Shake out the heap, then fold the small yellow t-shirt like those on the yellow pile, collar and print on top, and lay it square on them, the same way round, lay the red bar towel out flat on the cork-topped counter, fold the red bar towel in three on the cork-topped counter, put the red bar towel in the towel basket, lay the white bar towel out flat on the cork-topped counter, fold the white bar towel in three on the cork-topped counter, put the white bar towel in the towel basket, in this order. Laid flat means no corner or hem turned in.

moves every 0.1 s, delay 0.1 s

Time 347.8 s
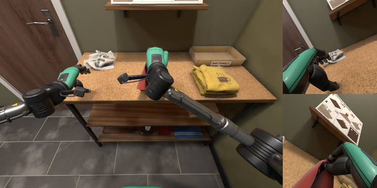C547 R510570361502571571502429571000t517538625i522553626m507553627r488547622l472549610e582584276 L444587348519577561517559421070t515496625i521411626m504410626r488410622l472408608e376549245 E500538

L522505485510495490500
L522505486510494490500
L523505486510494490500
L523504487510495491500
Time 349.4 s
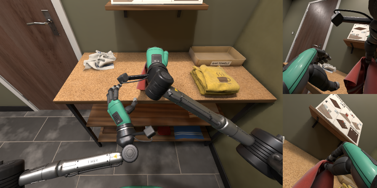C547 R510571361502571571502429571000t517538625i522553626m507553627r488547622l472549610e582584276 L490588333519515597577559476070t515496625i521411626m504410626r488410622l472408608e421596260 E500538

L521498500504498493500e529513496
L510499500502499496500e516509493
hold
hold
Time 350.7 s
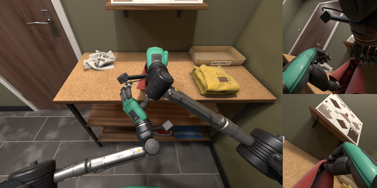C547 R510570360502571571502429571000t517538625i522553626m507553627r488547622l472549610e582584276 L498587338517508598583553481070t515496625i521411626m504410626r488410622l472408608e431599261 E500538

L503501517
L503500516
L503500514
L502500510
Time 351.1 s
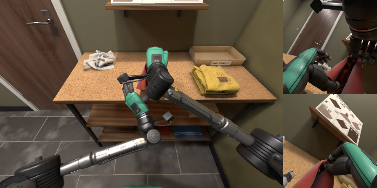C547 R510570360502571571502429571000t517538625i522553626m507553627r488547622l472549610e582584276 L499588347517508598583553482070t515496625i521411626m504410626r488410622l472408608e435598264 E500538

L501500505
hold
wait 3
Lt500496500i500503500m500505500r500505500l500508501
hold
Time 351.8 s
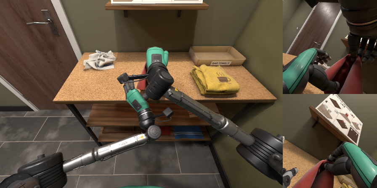C547 R510570360502571571502429570000t517538625i522553626m507553627r488547622l472549610e582584276 L500588349517508598583553481070t515496625i521411626m504410626r488410622l472408608e435598265 E500538

Lt500496500i500503500m500505500r500505500l500507500
Lt500496500i500503500m500505500r500505500l500505500
Lt500496500i500504500m500505500r500505500l500505500
Lt500496500m500505500r500505500l500506500
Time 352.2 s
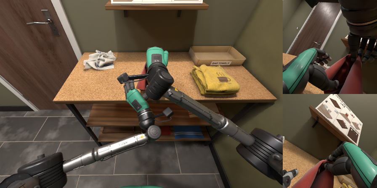C547 R510570360502571571502429571000t517538625i522553626m507553627r488547622l472549610e582584276 L500588349517508598583553481061t515491625i521414626m504417626r488416622l472418609e435598265 E500538

Lt500496500i500504500m500506500r500505500l500505500
Lt500496500i500504500m500506500r500505500l500506500
Lt500496500i500504500m500506500r500505500l500506500
Lt500496500i500505500m500506500r500505500l501505500
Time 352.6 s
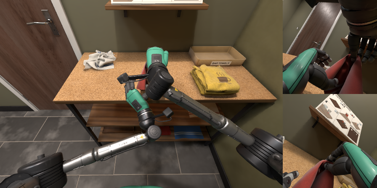C547 R510570361502571571502429571000t517538625i522553626m507553627r488547622l472549610e582584276 L500588349517508598583553481049t515486625i521420626m504425626r488423622l472426609e435598265 E500538

Lt500495500i500505500m500506500r500505500l501505500
Lt500495500i500506500m500506500r500505500l500505500
Lt500495500i500506500m500506500r499505500l500505500
Lt500495500i500506500m500506500r499505500l500505500
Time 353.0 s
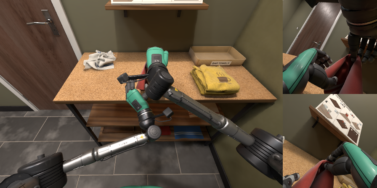C547 R510570361502571571502429571000t517538625i522553626m507553627r488547622l472549610e582584276 L500588349517508598583553481038t515481625i521426626m504431626r488429622l473432609e435598265 E500538

Lt500495500i500506500m500506500r500505500l500505500
Lt500495500i500507500m500506500r500505500l500505500
Lt500494500i500507500m500506500r500505500l500505500
Lt500494500i500507500m500506500r500505500l500505500
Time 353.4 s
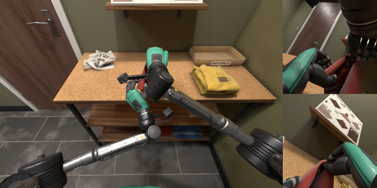C547 R510570361502571571502429570000t517538625i522553626m507553627r488547622l472549610e582584276 L500588349517508598583553481022t515475625i521435626m504440626r487436622l472439609e435598265 E500538

Lt500494500i500507500m500506500r500506500l500505500
Lt500494500i500507500m500506500r500506500l500505500
Lt500494499i500507499m500506499r500506500l500505500
Lt500494499i500507499m500506499r500506500l500505500
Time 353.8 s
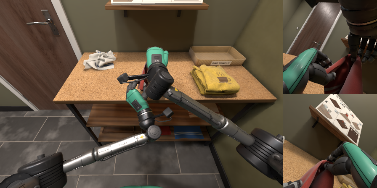C547 R510570361502571571502429571000t517538625i522553626m507553627r488547622l472549610e582584276 L500588349517508598583553481007t515467625i521443626m504447626r487443622l472445609e435598265 E500538

Lt500495500i500506500m500505500r500506500l501505500
Li500505500r500506500
Lt500494500i500506499r500505500
Lt500492499
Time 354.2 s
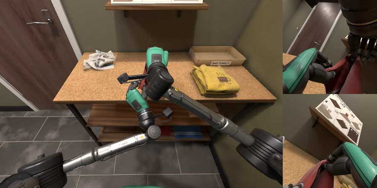C547 R510570360502571571502429571000t517538625i522553626m507553627r488547622l472549610e582584276 L500588349517508598583553481001t515465625i521448626m504451627r487451622l473451609e435598265 E500538

Lt501489497i499506498m501505498
Lt502476491i498514495m501508495
Lt504465484i497520491m501512493
Lt505463482i498522490m501512493
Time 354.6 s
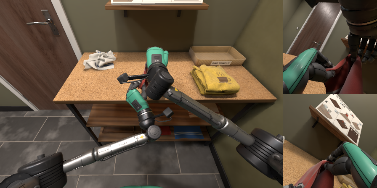C547 R510570360502571571502429571000t517538625i522553626m507553627r488547622l472549610e582584276 L500588349517508598583553481000t515463625i521449626m503450627r487452622l473451609e435598265 E500538

hold
hold
Rm498487493
hold
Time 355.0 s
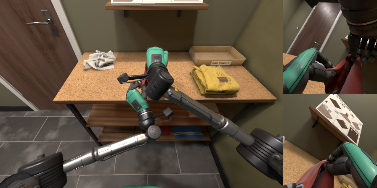C547 R510570360502571571502429571000t517538625i522553626m506553627r488547622l472549610e582584276 L500588349517508598583553481000t516463625i521449626m508451627r487453622l473451609e435598265 E500538

Lt504464482
hold
hold
hold
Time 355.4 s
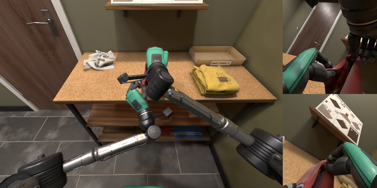C547 R510570360502571571502429570000t517538625i522553626m505553627r488547622l472549610e582584276 L500588349517508598583553481000t516463625i521449626m508451627r487453622l473451609e435598265 E500538

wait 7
R500498500 L499500499502501504500
L499500499505503508500
R500497500 L498500500507505512500e484493506
R500496500 L497499501508506514500
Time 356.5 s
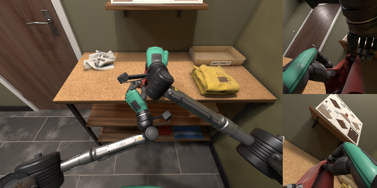C547 R510570361502571571502429571000t517538625i522552626m505553627r488547622l472549610e582584276 L500588349519505598578560482000t516463625i521449626m508451627r487453622l473451609e433597265 E500538

R500496500 L497499501508507515500
R501496500 L497499501507507515500
R501496501499500500500 L497499501506507514500
R501496501 L496498502506506514500
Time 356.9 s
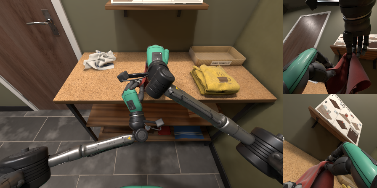C547 R510569361502571571502429571000t517538625i522552626m505553627r488547622l472549610e582583277 L499587349528499596561578483000t516463625i521449626m508451627r487453622l473451609e425593268 E500538

R501497501 L496498502505506514500
R501497501 L496497502504507514500
R502497501 L497497503503507513500
R502497501 L496496503503506513500
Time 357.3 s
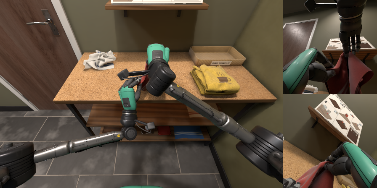C547 R510568361502571570502430571000t517538625i522552626m505553627r488547622l472549610e582583277 L498586350538499593541590484000t516463625i521449626m508450627r487453622l473451609e416588269 E500538

R502497501499500500500 L496496503503506513500e482484505
R502497501 L496496504502506512500e483483505
R502497502 L496495505501506511500
R502497502499499501500 L497495505500506511500
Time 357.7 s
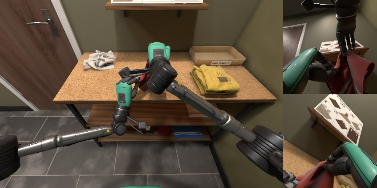C547 R511567362502572569502430572000t517538625i522552626m505553627r488547622l472549610e582582277 L497584352546504589521597485000t516463625i521449626m508450627r487453622l473451609e407580271 E500538

R502498501 L496495505500505511500
R502498501 L496495505499505510500
R502498502 L497495505499505510500
R502498502499500500500 L497495505499505510500
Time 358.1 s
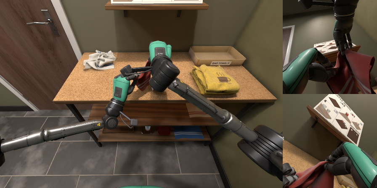C547 R512566363501573569502431573000t517538625i522552626m505553627r488547622l472549610e583582278 L496582355551513585504598483000t516463625i521449626m508450627r487453622l473451609e401574272 E500538

R502498502 L496494506498505509500
R502498502499500500500 L496494506497505508500
R503498502 L496493506497504507500
R503499503499500500500 L497493506497504507500
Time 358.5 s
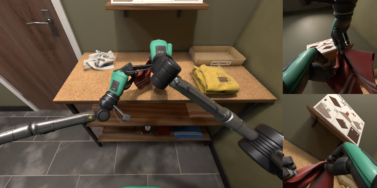C547 R513566364501574568501432574000t517538625i522552626m505553627r488547622l472549610e583581278 L494580357555522581490597480000t516463625i521449626m508450627r487453622l473451609e397568272 E500538

R503499503 L497493506497504507500
R503499503499500500500 L497493507496504506500
R503499504499500500500 L498492508494503506500
R504499506498499500500 L498492509493503507500
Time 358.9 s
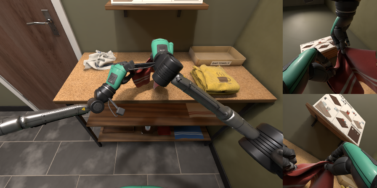C547 R514566365501575566501433575000t517538625i522552626m505553627r488547622l472549610e584581278 L494577360557533576480595475000t517463625i521449626m508450627r487453622l473451609e394563272 E500538

R504499507498499500500 L499491511493503508500
R505499508498500500500 L499490513492502508500
R505500509498500500500 L500490514490502509500e499480508
R505500510498500500500 L501489515489502509500e501474512
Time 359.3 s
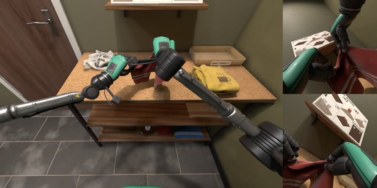C547 R516566368501577564501436577000t517538625i522552626m505553627r488547622l472549610e584580279 L494575364555546569469589466000t517463625i521449626m508450627r487453622l473451609e393559273 E500538

R506499510497500501500 L502488516489501509500
R506500511497499501500 L502489516489501509500
R506500512498499500500e503493504 L503487517488501509500
R506500511498500500500 L502487517488501509500
